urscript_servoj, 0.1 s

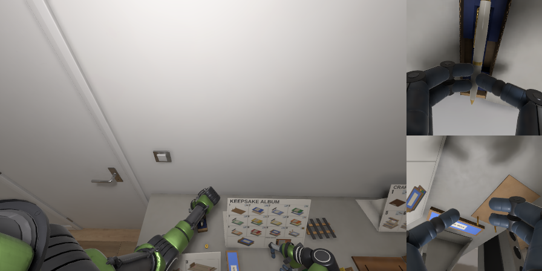R joints 37 -14 97 45 -91 99, 326 -291 108, -13 22 -97, -68 -73 -7, 36, tips 0 -27 130, 12 26 130, -12 26 131. L joints -22 13 63 -30 -94 -42, 504 113 63, 17 -4 -98, -34 93 -10, 2, tips 0 10 127, 12 -9 130, -12 -9 130. Torso joints 831. Base. Camera 115 16 1043, 72 15 -67, 20 -98 0
servoj([0.6447, -0.2417, 1.6885, 0.7901, -1.5921, 1.7218]) # right
rq_move(182) # right
set_thumb([0.000, -0.027, 0.130]) # right
set_index([0.012, 0.026, 0.130]) # right
set_middle([-0.012, 0.026, 0.131]) # right
servoj([-0.3809, 0.2190, 1.0928, -0.5174, -1.6442, -0.7278]) # left
rq_move(250) # left
set_thumb([0.000, 0.010, 0.127]) # left
set_index([0.012, -0.009, 0.130]) # left
set_middle([-0.012, -0.009, 0.130]) # left
set_torso([0.831])
set_base([0.000, 0.000, 0.0000])

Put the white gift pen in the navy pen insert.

set_middle([-0.012, 0.026, 0.130]) # right
servoj([-0.3941, 0.2003, 1.0543, -0.5693, -1.5231, -0.6197]) # left
rq_move(255) # left
set_thumb([0.000, 0.001, 0.122]) # left
set_index([0.012, 0.002, 0.123]) # left
set_middle([-0.012, 0.001, 0.124]) # left
